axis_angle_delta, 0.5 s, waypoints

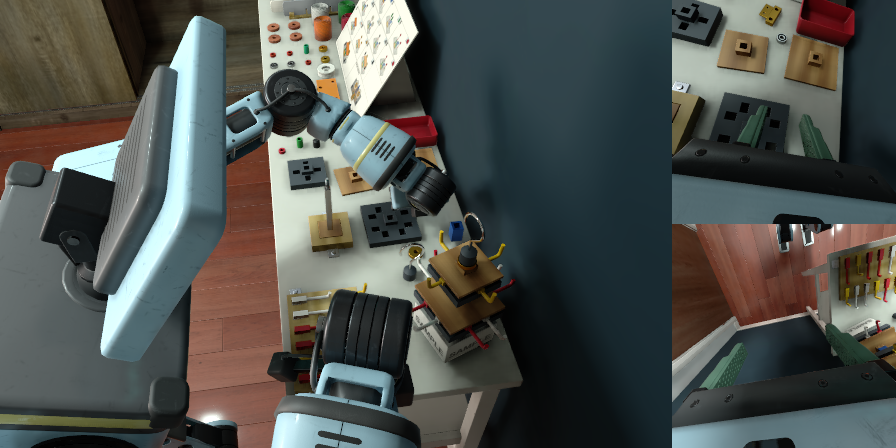R 388 -189 1182, 0 0 -100, 0 100 0, 110. L 583 413 919, 0 67 -74, 100 1 0, 46. Base. Camera 342 -451 1837, 6 66 -75, 99 -13 -3

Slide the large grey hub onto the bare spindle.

right position: 0.0 0.0 0.0
left position: -4.5 -1.9 -0.2; rotation: -0.93 0.23 0.30 2.4
base: 0.0 0.0 0.0
